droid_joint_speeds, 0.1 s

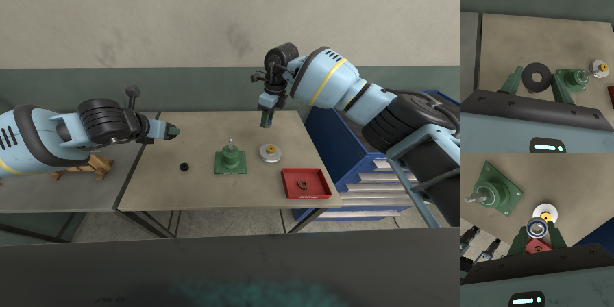R joints 99 22 -77 67 -98 98 -8, 589 -159 194, 1 0 -100, 79 -62 0, 40. L joints 89 55 -76 124 -132 68 56, 524 192 219, 68 -21 -70, -30 -96 0, 57. Torso joints 490. Base. Head -2 50. Camera 127 -3 559, 64 -2 -77, -4 -100 0

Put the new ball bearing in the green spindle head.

[-0.03, -0.29, -0.01, 0.26, 0.02, -0.06, -0.06, 0.74, 0.00, 0.00, 0.00, 0.00, 0.00, 0.01, 0.00, 0.56, 0.000, 0.000, 0.000, 0.00, 0.00, 0.00]
